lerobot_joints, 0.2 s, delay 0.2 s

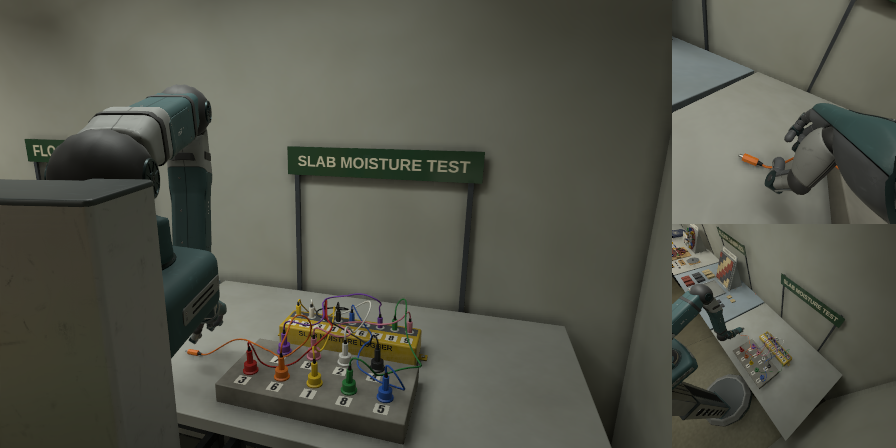R joints -8 71 120 -59 32, 511 93 68, 20 35 -92, 95 -29 9, 17, tips 17 24 106, 17 70 107, 6 43 75. Torso joints 888. Base. Camera -420 -315 597, 96 9 -25, 9 -100 0
{"j1.pos": -7.8, "j2.pos": 70.9, "j3.pos": 120.2, "j4.pos": -58.6, "j5.pos": 31.8, "grip.pos": 18, "thumb_x.pos": 17.2, "thumb_y.pos": 24.5, "thumb_z.pos": 106.1, "index_x.pos": 17.0, "index_y.pos": 69.7, "index_z.pos": 107.3, "middle_x.pos": 6.2, "middle_y.pos": 43.4, "middle_z.pos": 74.8, "t1.pos": 888.3, "forward.pos": 0.0, "left.pos": 0.0, "turn_left.pos": 0.0}

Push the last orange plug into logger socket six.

{"j1.pos": -8.8, "j2.pos": 73.6, "j3.pos": 116.1, "j4.pos": -52.8, "j5.pos": 36.6, "grip.pos": 18, "thumb_x.pos": 17.2, "thumb_y.pos": 24.2, "thumb_z.pos": 106.2, "index_x.pos": 17.0, "index_y.pos": 69.7, "index_z.pos": 107.2, "middle_x.pos": 5.4, "middle_y.pos": 43.4, "middle_z.pos": 74.3, "t1.pos": 888.3, "forward.pos": 0.0, "left.pos": 0.0, "turn_left.pos": 0.0}
